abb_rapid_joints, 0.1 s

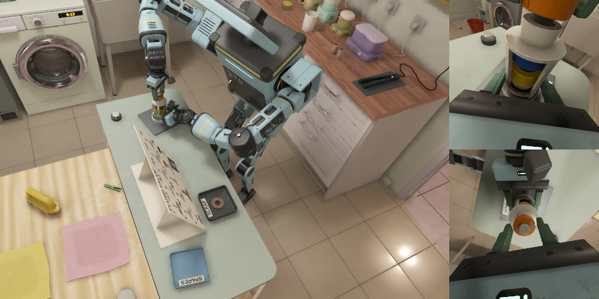R joints -23 134 45 122 108 -65 130, 421 -240 167, 0 0 -100, 93 37 0, 50. L joints 96 4 -106 91 14 -15 -122, 420 -238 52, 16 -90 -40, -99 -17 -2, 67. Torso joints 416. Base. Camera 1105 722 1241, -50 -38 -78, -71 70 11
T_ROB_R: MoveAbsJ [-23.3,134.3,44.8,122.5,107.6,-65.4,129.8], vmax, fine, tool0;
T_ROB_R: g_MoveTo 50.3;
T_ROB_L: MoveAbsJ [95.9,3.5,-105.6,90.8,14.5,-14.6,-121.9], vmax, fine, tool0;
T_ROB_L: g_MoveTo 67.0;
Set_torso [416.0];
Set_base [0.0,0.0,0.0];

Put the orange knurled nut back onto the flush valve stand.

T_ROB_R: MoveAbsJ [-25.0,133.3,47.0,122.3,106.9,-67.0,102.2], vmax, fine, tool0;
T_ROB_L: MoveAbsJ [96.0,3.4,-105.8,90.6,14.8,-14.6,-121.8], vmax, fine, tool0;
T_ROB_L: g_MoveTo 60.2;
Set_base [-0.1,0.2,0.0];
